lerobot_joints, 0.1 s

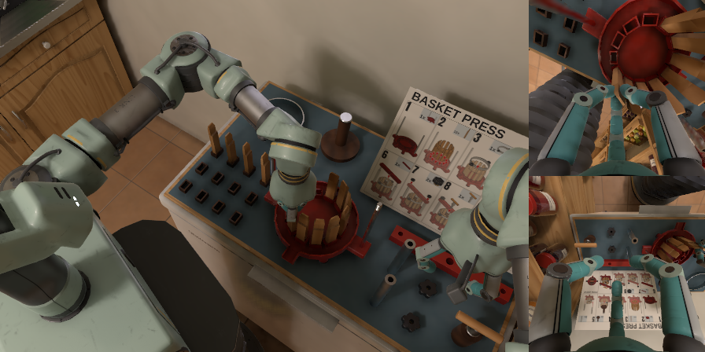R joints 121 46 -97 91 -117 132 102, 488 -286 363, 0 0 -100, 23 97 0, 44, tips 0 -30 146, 26 15 146, -26 15 147. L joints 95 17 -92 107 -120 107 43, 434 15 170, 1 0 -100, 97 -23 1, 5, tips 0 14 148, 8 -5 148, -7 -5 147. Torso joints 408. Base. Camera 141 -289 990, 31 42 -85, 78 -63 -3
{"right_j1.pos": 120.8, "right_j2.pos": 46.1, "right_j3.pos": -97.0, "right_j4.pos": 91.2, "right_j5.pos": -116.6, "right_j6.pos": 131.9, "right_j7.pos": 101.9, "right_grip.pos": 31, "right_thumb_x.pos": 0.0, "right_thumb_y.pos": -30.3, "right_thumb_z.pos": 146.2, "right_index_x.pos": 25.8, "right_index_y.pos": 14.6, "right_index_z.pos": 146.3, "right_middle_x.pos": -26.1, "right_middle_y.pos": 15.2, "right_middle_z.pos": 146.8, "left_j1.pos": 95.3, "left_j2.pos": 17.0, "left_j3.pos": -91.8, "left_j4.pos": 107.2, "left_j5.pos": -119.8, "left_j6.pos": 106.7, "left_j7.pos": 42.8, "left_grip.pos": 3, "left_thumb_x.pos": 0.0, "left_thumb_y.pos": 13.5, "left_thumb_z.pos": 148.0, "left_index_x.pos": 8.2, "left_index_y.pos": -4.6, "left_index_z.pos": 147.8, "left_middle_x.pos": -7.1, "left_middle_y.pos": -4.8, "left_middle_z.pos": 147.2, "t1.pos": 408.4, "forward.pos": 0.0, "left.pos": 0.0, "turn_left.pos": 0.0}

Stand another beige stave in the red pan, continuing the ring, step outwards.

{"right_j1.pos": 120.8, "right_j2.pos": 46.1, "right_j3.pos": -97.0, "right_j4.pos": 91.2, "right_j5.pos": -116.6, "right_j6.pos": 131.9, "right_j7.pos": 101.9, "right_grip.pos": 31, "right_thumb_x.pos": 0.0, "right_thumb_y.pos": -29.5, "right_thumb_z.pos": 145.7, "right_index_x.pos": 25.5, "right_index_y.pos": 15.4, "right_index_z.pos": 146.0, "right_middle_x.pos": -26.3, "right_middle_y.pos": 14.8, "right_middle_z.pos": 146.1, "left_j1.pos": 95.3, "left_j2.pos": 17.0, "left_j3.pos": -91.9, "left_j4.pos": 107.2, "left_j5.pos": -119.7, "left_j6.pos": 106.7, "left_j7.pos": 42.8, "left_grip.pos": 10, "left_thumb_x.pos": 0.0, "left_thumb_y.pos": 18.2, "left_thumb_z.pos": 147.0, "left_index_x.pos": 12.1, "left_index_y.pos": -6.6, "left_index_z.pos": 147.9, "left_middle_x.pos": -11.0, "left_middle_y.pos": -6.7, "left_middle_z.pos": 147.2, "t1.pos": 408.4, "forward.pos": 0.0, "left.pos": -0.1, "turn_left.pos": 0.0}
